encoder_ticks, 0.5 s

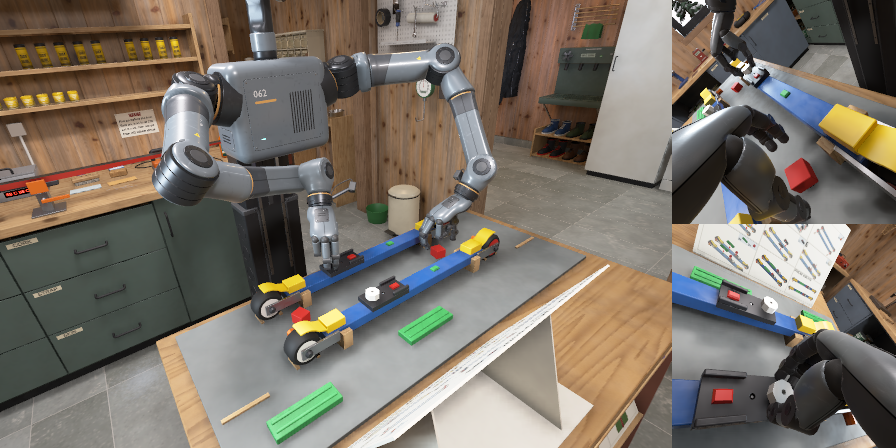R joints 65 38 -107 133 30 -106 150, 356 -46 90, 0 -1 -100, 84 -54 0, 27, tips 16 24 124, 25 68 125, 6 67 125, -14 43 57. L joints 77 74 -125 89 -21 48 52, 442 267 64, 0 0 -100, 28 96 0, 73, tips 17 -2 124, 28 -91 125, 6 -92 125, -13 -40 66. Torso joints 788. Base. Camera 1001 -462 576, -74 50 -45, 59 81 -6
2790,2477,832,3561,2391,844,3759,27,16,24,124,25,68,125,6,67,125,-14,43,57,2928,2893,622,3065,1804,2591,2641,73,17,-2,124,28,-91,125,6,-92,125,-13,-40,66,788,0,0,2048

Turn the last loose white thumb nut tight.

2972,2684,573,3606,2013,1407,3327,45,16,16,123,26,78,124,6,78,125,-13,41,65,2927,2892,623,3063,1805,2590,2640,73,17,-2,124,27,-92,124,6,-92,124,-13,-40,67,789,0,0,2048
